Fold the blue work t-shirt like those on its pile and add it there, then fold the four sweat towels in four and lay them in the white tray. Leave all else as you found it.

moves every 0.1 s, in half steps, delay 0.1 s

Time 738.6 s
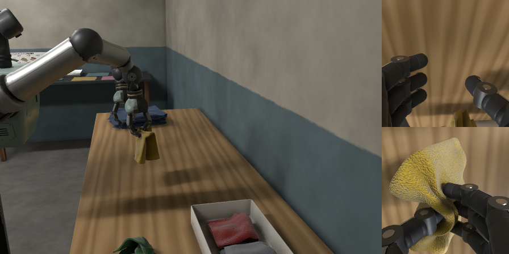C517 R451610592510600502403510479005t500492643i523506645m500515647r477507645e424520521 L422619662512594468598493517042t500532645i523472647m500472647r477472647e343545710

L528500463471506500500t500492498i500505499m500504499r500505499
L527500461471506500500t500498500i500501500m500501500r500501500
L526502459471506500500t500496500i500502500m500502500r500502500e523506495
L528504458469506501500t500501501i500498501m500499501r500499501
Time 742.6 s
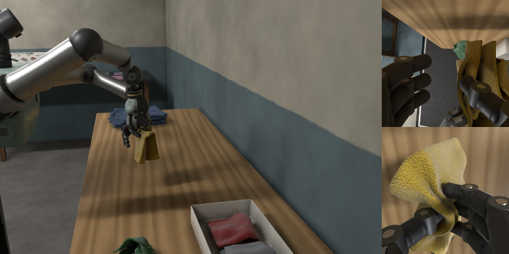C517 R451610592509600502403510479005t500492643i523506645m500515647r477507645e424520521 L439628612497544410600500496031t500525645i523476646m500476646r477476646e368568702

L495506477e509500496
L494504480
L496504486
L496502491
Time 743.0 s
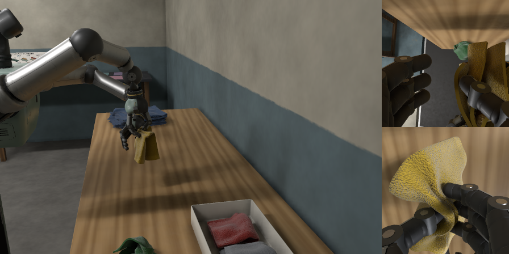C517 R451610592509600502403510479005t500492643i523506645m500515647r477507645e424520521 L438629607497544410600500496031t500525645i523476646m500476646r477476646e370569701

L498500494
hold
hold
hold
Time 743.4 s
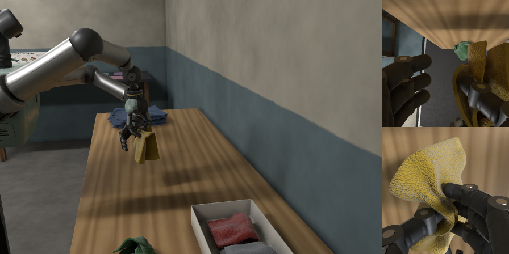C517 R451610592509600502403510479005t500492643i523506645m500515647r477507645e424520521 L438629606497544410600500496031t500525645i523476646m500476646r477476646e370569701

hold
hold
hold
hold
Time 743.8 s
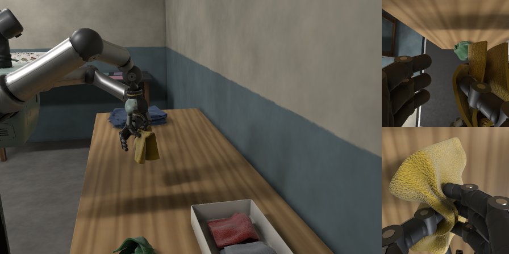C517 R451610592509600502403510479005t500492643i523506645m500515647r477507644e424520521 L438629606497544410600500496031t500525645i523476646m500476646r477476646e370569701

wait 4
L501500497t500499500
L502502496t500495500i500503500m500504500r500504500
L503502498i500504500
L503500498t500495500i500504500m500504500r500504500
L503500498t500495500i500504500m500504500r500504500
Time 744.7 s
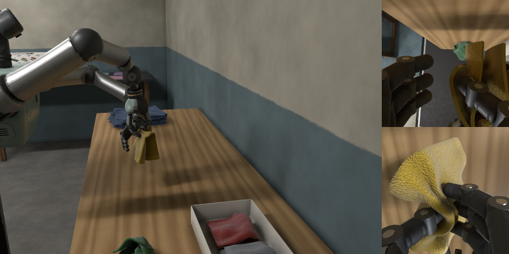C517 R451610592509600502403510479005t500492643i523506645m500515647r477507644e424520521 L439630606497544410600500497024t500521645i523479646m500479646r477479646e371569700

L503500498t500495500i500504500m500504500r500504500
L503500498t500495500i500504500m500504500r500504500
L503498498t500495500i500504500m500504500r500504500
Lt500495500i500504500m500504500r500504500
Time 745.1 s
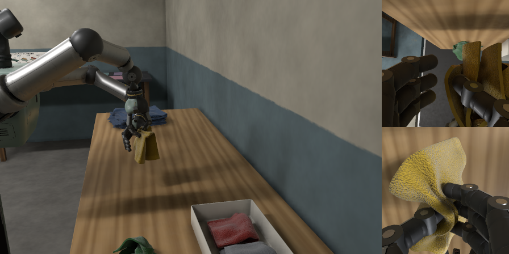C517 R451610592509600502403510479005t500492643i523506645m500515647r477507644e424520521 L440630606497544410600500496014t500516645i523483646m500484646r477483646e372569700

Lt500495500i500504500m500504500r500504500
Lt500495500i500504500m500504500r500504500
Lt500495500i500504500m500505500r500504500
Lt500495500i500504500m500505500r500504500
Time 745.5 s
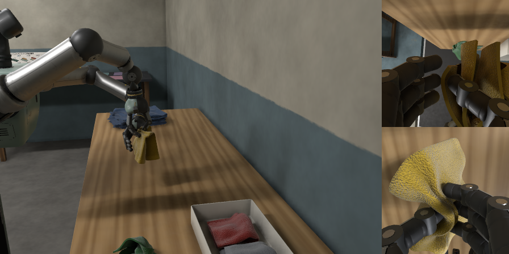C517 R451610592509600502403510479005t500492643i523506645m500515647r477507644e424520521 L440629606497544410600500496005t500511645i523488646m500488646r477488646e372569700

Lt500495500i500504500m500505500r500505500
Lt500494499i500504500m500506499r500505500
Lt500493499i500504500m500507499r500505500
Lt500497499i500504500m500502499r500505500
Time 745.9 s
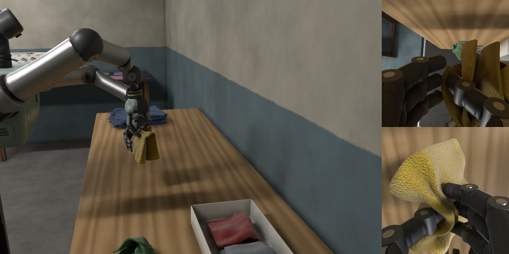C517 R451610592509600502403510479005t500492643i523506645m500515647r477507644e424520521 L440629606497544410600500496001t500509646i523492646m500490648r477493647e372569700

Li500505500r500505500
Li500505500r500505500
Li500505500
Lt500491496i500501499m500506498r500502499
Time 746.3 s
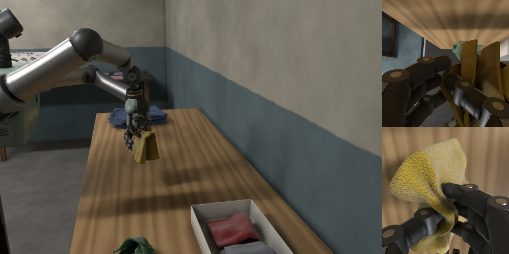C517 R451610592509600502403510479005t500492643i523506645m500515647r477507645e424520521 L440629606497544410600500496002t500509646i523497647m500489648r477498647e372569700

Lt500486494i500503498m500509497r500504498
Lt500481490i500505496m500512495r500506496
Lt500482491
Li500503498
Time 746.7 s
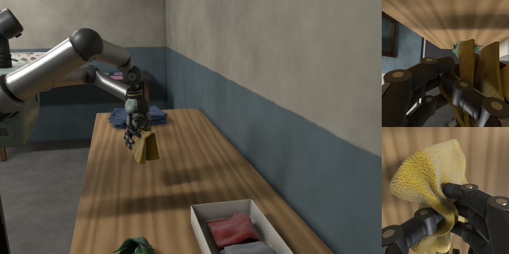C517 R451610592509600502403510479005t500492643i523506645m500515647r477507645e424520521 L440629606497544410600500496000t500506645i523501644m500488648r477502645e372569700

Li500501500
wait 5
Rt500509495i500498499m500490496r500498499
Rt500501499i500503501m500495498r500503501
Rt500493502i500507502m500499500r500507502
Rt500492502i500508502m500500499r500507502
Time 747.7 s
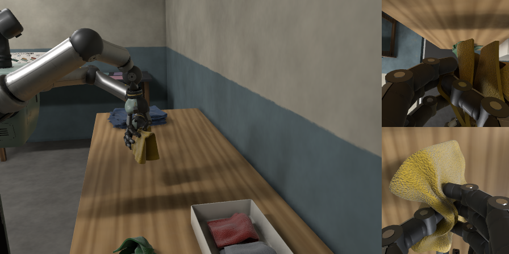C517 R451610592509600502403510479006t500491643i523507645m500515647r477508645e424520521 L440629606497544410600500496000t500505645i523503644m500487648r477503644e372569700

Rt500493501i500507501r500505501
Rt500495501i500503500m500499499
Rr500501500
Rt500499500i500501500m500501500r500501500
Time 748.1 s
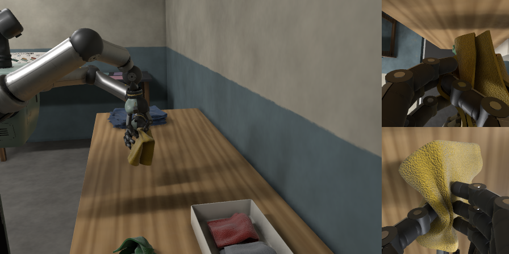C517 R451610592510600502403510480014t500483645i523515647m500515646r477514647e424520521 L440629606497544410600500496000t500504645i523503644m500487648r477503644e372569700

Rt500498500i500502500m500503500r500503500
hold
hold
hold
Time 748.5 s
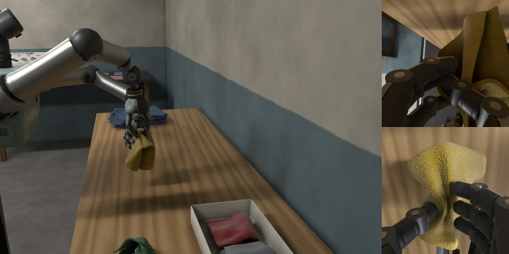C517 R451610592510600502403510480018t500481645i523517647m500517646r477517647e424520521 L440629606497544410600500496000t500504645i523503644m500487648r477504643e372569700

Rt500497500i500504500m500503500r500503500
hold
Ri500503500
hold
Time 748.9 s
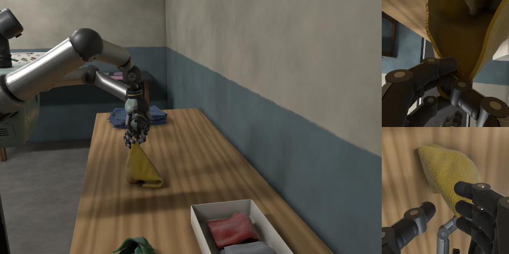C517 R451610592510600502403510480022t500479645i523519647m500519646r477519647e424520521 L440629606497544410600500496000t500504645i523503644m500487648r477504643e372569700

hold
hold
Rt500497499i500503500m500503500r500503500
hold
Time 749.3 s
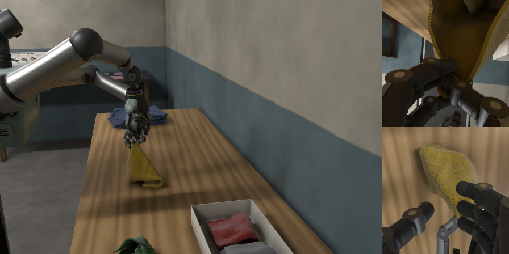C517 R451610592510600502403510480024t500478645i523521647m500520647r477520647e424520521 L440629606497544410600500496000t500504645i523503644m500487648r477504643e372569700

Rr500503500
Rt500499500i500501500r500501500
Rt500496500i500503500m500503500r500504500
Ri500503500m500504500
Rm500503500
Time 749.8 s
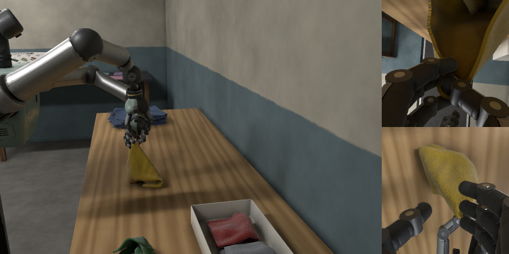C517 R451610592510600502403510480031t500475645i523524647m500524647r477524647e424520521 L440629606497544410600500496000t500504645i523503644m500487648r477504643e372569700

Rt500499500i500501500m500501500r500501500
R498490494501496497500t500496500i500504500m500503500r500503500 L499496503502500499500
R501478487500494496500t500493500i500507500m500507500r500506500 L501492509506498498500
R501466480500492496500r500506500 L500486514511498498500
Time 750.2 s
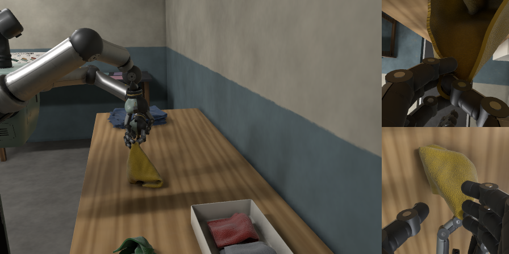C517 R451610592510599503403510479037t500472645i523527647m500527647r477527647e423520520 L441629606497544410600500496000t500504645i523503644m500487648r477504643e372569700

R501460476500488496500 L500480519514498500500
R502468470499482491500 L504472521516496499500
R503482465500478488500 L507468522521494499500
R502490463500476488500 L508466519522494498500
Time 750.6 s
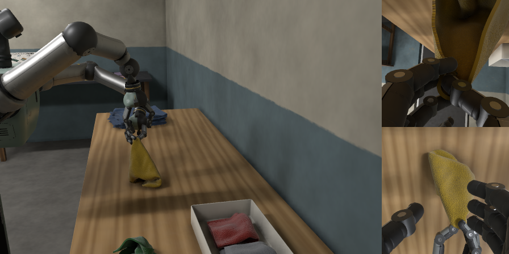C517 R452602587515599503406515470049t500466645i523533647m500533647r477532647e421515515 L441625610499553415600500499000t500504645i523503644m500487648r477504643e370563701

R502494463500474488500 L505464516523494495500
R502496463500474488500 L507466515523494495500
R502496463500476488500 L507464515522494498500r500501500
R502496463500476488500 L508464512522494498500
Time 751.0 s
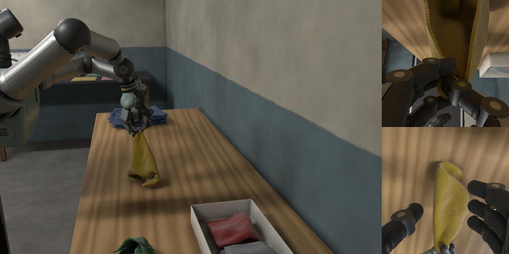C517 R453601579523597506415523452049t500466645i523533647m500533647r477533647e419513505 L443618615505566425600496503000t500504645i523503644m500487648r477504643e369555701

R502496466500474488500e486492457 L507464510521494496500
R500498467499474487500 L505464511521494496500
R499498469499474487500 L505464511523494495500
R498500471500476488500 L505464508523494495500
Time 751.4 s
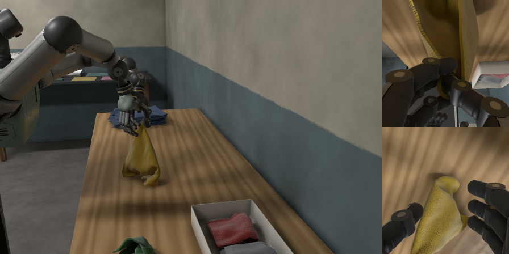C517 R454600572530595511428530437050t500466645i523533647m500533647r477533647e416512495 L445610618510577437599493507000t500504645i523503644m500487648r477504644e369546699

R499500472500476488500 L507464507522494498500e507452478
R498498475500474488500 L507464507522494498500e508450476
R497498481500474488500 L507464507523494495500
R495500484497476488500 L507464507523494495500
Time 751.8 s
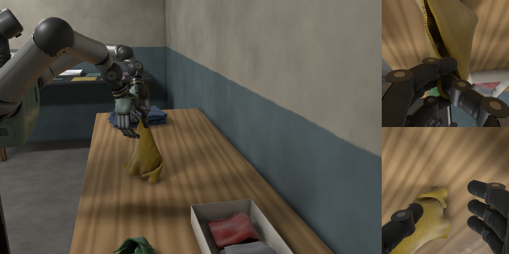C517 R454600566536592516445535424050t500466645i523533647m500533647r477533647e414513485 L447603620515586452599489511000t500504645i523503644m500487648r477504644e370536695

R493502485494478487500 L508464509521494496500
R493502485493476485500 L509464511522494498500
R494502487493476485500 L509464511522494498500
R494504487493478485500 L508462509522494498500
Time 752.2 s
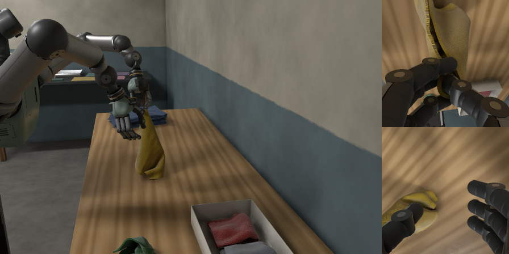C517 R453600563541589520464536414050t500466645i523533647m500533647r477533647e412514479 L449595623520592467598484513000t500504645i523503644m500487648r477504644e372527689

R494504487491478487500 L508462509523496499500
R492506488491478487500e491500487 L511464510523496499500
R493508490493476485500e492502484 L511464510523494499500e506448446
R493508490493476485500 L510462508523494499500e499440439
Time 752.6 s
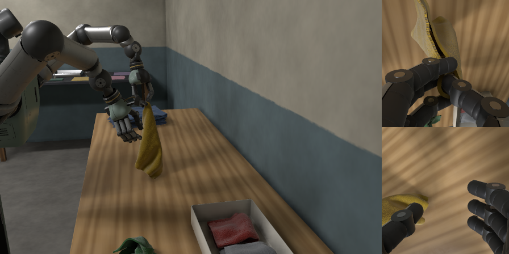C517 R452601560547585522483534407050t500466645i523533647m500533647r477533647e410514476 L452587625521596484597481513000t500504645i523503644m500487648r477504644e375518680

R493506490493478485500 L510460508523496499500e495440434
R493508490491478487500 L511462510523496499500e494446432
R493510490491476487500 L511462510522494498500e497456433
R495510492493476485500 L511462510522494498500e502466437
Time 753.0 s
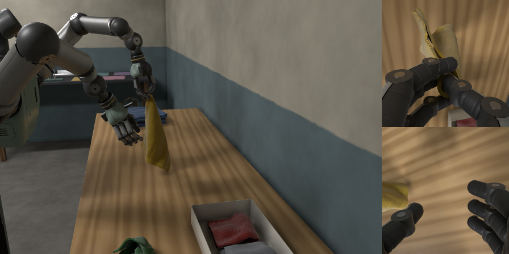C517 R452602558552582526503529404050t500466645i523533647m500533647r477533647e409516472 L454579628522598502597478513000t500504645i523503644m500487648r477504644e374505666

R495510492493478485500 L511462510523496499500e501468432
R494512494493478485500 L511462510523496499500e498466423
R494514494491478487500 L511462510523496499500e499472425
R494512494492480488500 L510466508521494499500e504484436
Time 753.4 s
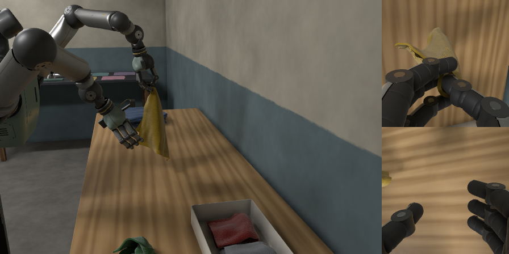C517 R451605557555577531522522405050t500466645i523533647m500533647r477533647e409519467 L457571630522596519596475513000t500504645i523503644m500487648r477504644e374498651

R495510496496482491500 L507472507518496498500
R496508498497486492500 L504480507513498499500
R496504500497490495500e504520488 L502484503509498499500e499494465
R496502500498496497500 L499490503506498498500e497494473
